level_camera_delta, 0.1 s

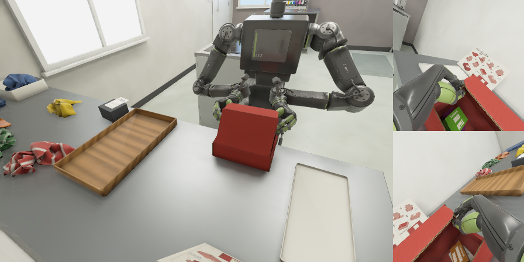R 90 454 682, -4 30 -95, -99 -15 0, 2, tips 18 41 123, 26 60 127, 7 56 126, -10 43 56, -22 42 51. L 276 453 597, -69 28 -67, -66 13 74, 1, tips 18 -37 124, 23 -55 127, 7 -51 124, -10 -43 56, -22 -42 51. Base. Camera 1450, -3 60 80, 100 6 0

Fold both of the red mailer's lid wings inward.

R509530507488495504498t499517493i496483494m498489494r500500500l501499501 L499528511489504507499t499480492i498514494m499507496r500501500l501500500 B500500500
